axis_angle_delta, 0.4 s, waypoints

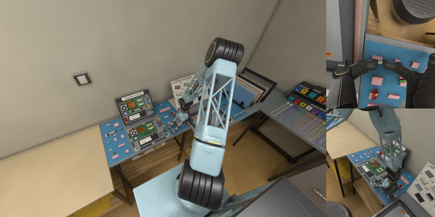R 550 -288 15, 0 0 -100, -20 98 0, 13, tips 0 -19 158, 30 125 157, 0 17 160, -30 124 157. Base. Camera 12 167 936, 62 -30 -72, -44 -90 0

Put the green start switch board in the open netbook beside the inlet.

position: 0.0 0.0 -0.4; gripper: 1.2; thumb: 0.0 0.0 0.0; index: 0.0 0.0 0.0; middle: 0.0 -0.1 0.0; ring: 0.0 0.0 -0.1
